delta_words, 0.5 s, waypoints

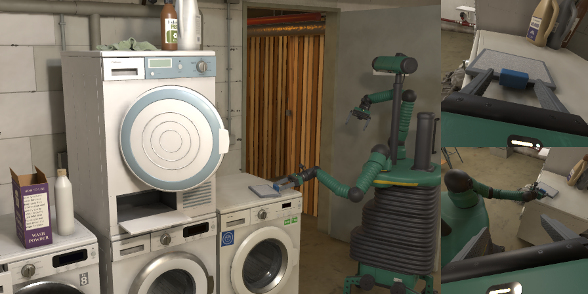R 904 494 3168, -48 59 -65, -87 -28 39, 110. L 354 820 2832, -93 29 -24, -25 0 97, 89. Base. Camera 851, 0 20 98, 100 0 0

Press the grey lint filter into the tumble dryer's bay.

R left 1 tipaway 0 L left 15 down 8 near 5 ccw 1 close 8 B500500500
